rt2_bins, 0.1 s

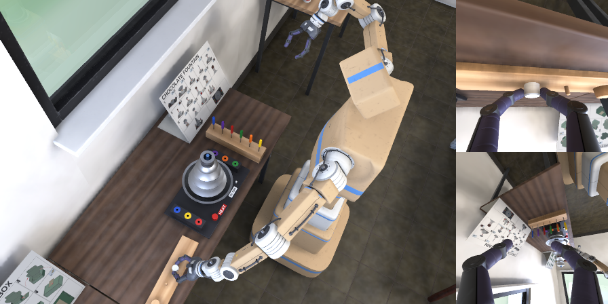R 400 -300 376, 32 55 -77, -86 50 0, 65, tips 0 -41 146, 0 40 147. L 398 724 34, 68 18 -71, -25 97 0, 23, tips 0 20 146, 0 -19 146. Base. Camera 104 993 1647, 20 -46 -87, -88 -48 5

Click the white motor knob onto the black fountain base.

0 128 128 128 128 128 128 122 128 128 128 128 128 128 120 126 135 128 128 125 239 128 128 128 128 128 128 128 128 128
